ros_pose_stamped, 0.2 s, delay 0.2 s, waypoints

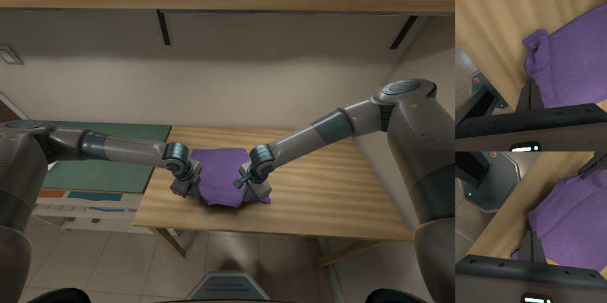R 455 -77 52, 2 11 -99, 88 47 7, 3. L 467 127 52, 4 -11 -99, 92 -39 8, 3. Base. Head 0 48. Camera 135 1 693, 67 0 -75, 0 -100 0
right_pose: {position: {x: 0.4545, y: -0.0765, z: 0.0521}, orientation: {x: -0.513, y: -0.857, z: -0.053, w: 0.017}}
right_gripper: {position: 0.0028}
left_pose: {position: {x: 0.4671, y: 0.1269, z: 0.0518}, orientation: {x: 0.832, y: 0.551, z: -0.015, w: 0.057}}
left_gripper: {position: 0.0026}
base: {forward: 0.0000, left: 0.0000, turn_left: 0.000}
head: {pan: 0.002, tilt: 0.837}

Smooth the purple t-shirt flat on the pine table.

right_pose: {position: {x: 0.4725, y: -0.0714, z: 0.1145}, orientation: {x: -0.514, y: -0.856, z: -0.052, w: 0.020}}
right_gripper: {position: 0.0051}
left_pose: {position: {x: 0.4812, y: 0.1339, z: 0.1140}, orientation: {x: 0.833, y: 0.551, z: -0.018, w: 0.056}}
left_gripper: {position: 0.0030}
base: {forward: 0.0000, left: 0.0003, turn_left: 0.001}
head: {pan: 0.003, tilt: 0.837}
